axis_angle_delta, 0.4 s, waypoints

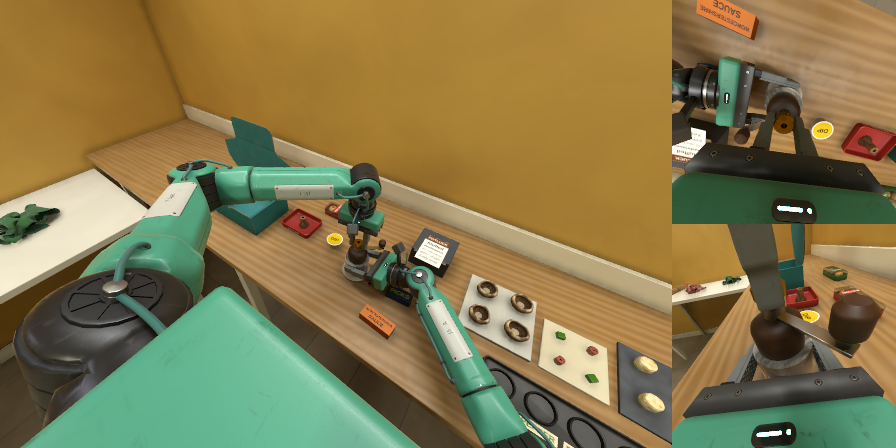R 544 289 58, -2 97 -25, 100 2 0, 73. L 544 284 143, 0 0 -100, -14 99 0, 28. Base. Head 37 44. Camera 122 52 688, 57 42 -70, 60 -80 0

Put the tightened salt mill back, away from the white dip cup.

right position: 0.0 0.0 0.2; rotation: 0.96 -0.19 0.21 0.3; gripper: 6.5
left position: -0.1 -0.1 -0.1; rotation: 0.00 0.00 -1.00 35.5; gripper: 1.8
base: 0.0 0.0 0.0
